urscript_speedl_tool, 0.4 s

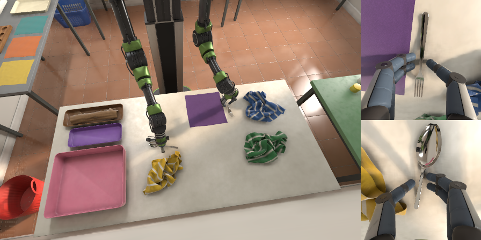R -124 1038 332, 0 100 0, -13 0 99, 22, tips 0 -20 146, 12 19 147, -12 19 147. L 316 1037 639, 0 100 0, 97 0 23, 22, tips 0 20 146, 12 -19 147, -12 -19 147. Base. Camera 1057, -1 90 44, 100 1 0

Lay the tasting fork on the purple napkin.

speedl(in_tool([-0.014, -0.002, -0.002, -0.06, 0.12, 0.22]), a=5) # right
rq_move(209) # right
set_thumb([0.000, 0.000, 0.000]) # right
set_index([0.000, 0.000, 0.000]) # right
set_middle([0.000, 0.000, 0.000]) # right
speedl(in_tool([-0.009, 0.002, 0.001, 0.04, -0.06, -0.03]), a=5) # left
rq_move(211) # left
set_thumb([0.000, 0.000, 0.000]) # left
set_index([0.000, 0.000, 0.000]) # left
set_middle([0.000, 0.000, 0.000]) # left
set_base([0.000, 0.000, 0.000])
